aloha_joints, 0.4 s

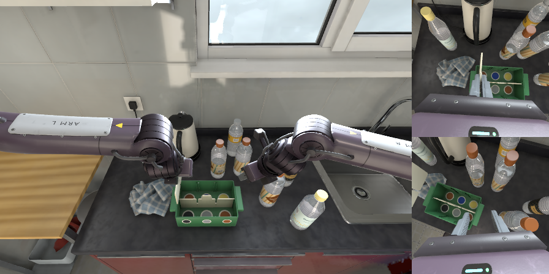R joints 88 55 -95 119 -62 -20 -56, 495 -145 1015, 40 20 -90, 42 -91 -1, 50. L joints 100 33 -107 117 -72 -28 -9, 497 92 1029, 50 -1 -86, -2 -100 -1, 3. Torso joints 812. Base. Head 0 44. Camera 139 0 1527, 72 0 -69, 0 -100 0
[1.748, 0.572, -1.862, 2.047, -1.259, -0.482, -0.154, 0.03, 1.531, 0.963, -1.663, 2.073, -1.084, -0.346, -0.983, 0.46, 0.812, 0.000, 0.000, 0.000, 0.000, 0.760]

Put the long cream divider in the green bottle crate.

[1.653, 0.360, -1.902, 1.913, -1.241, -0.556, -0.036, 0.00, 1.577, 1.021, -1.627, 2.115, -1.235, -0.376, -0.706, 0.46, 0.811, 0.000, 0.000, 0.000, 0.001, 0.760]
